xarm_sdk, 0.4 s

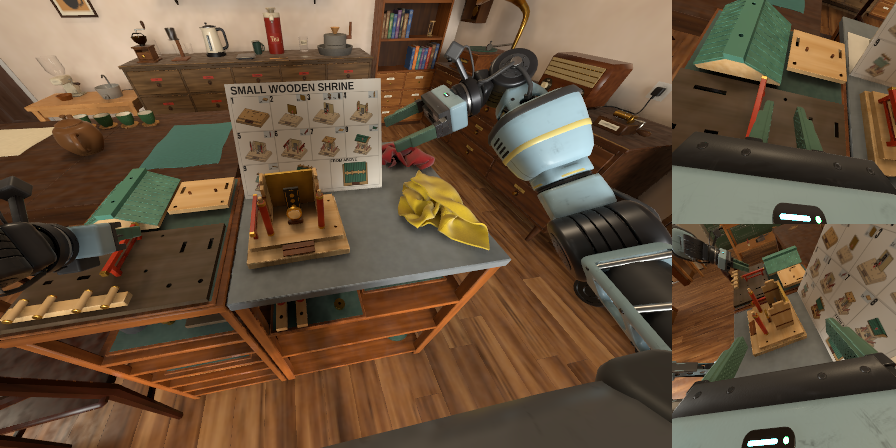R 656 -218 1028, 14 89 -45, 99 -16 -1, 110. L 577 347 904, 77 0 -64, 0 -100 0, 30. Base. Head -10 46. Camera 218 -14 1232, 68 -12 -72, -17 -98 0
right.set_servo_cartesian([656.5, -217.6, 1027.8, -178.7, -63.6, 79.8])
right.set_gripper_position(850)
left.set_servo_cartesian([577.5, 346.8, 904.1, 179.9, -50.5, 0.3])
left.set_gripper_position(229)
base.move(0.0, 0.0, 0.0)
head.move(-10.0, 46.0)

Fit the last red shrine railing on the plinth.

right.set_servo_cartesian([656.7, -217.6, 1027.3, -178.6, -63.5, 79.7])
left.set_servo_cartesian([572.0, 387.8, 882.3, 180.0, -50.0, 0.2])
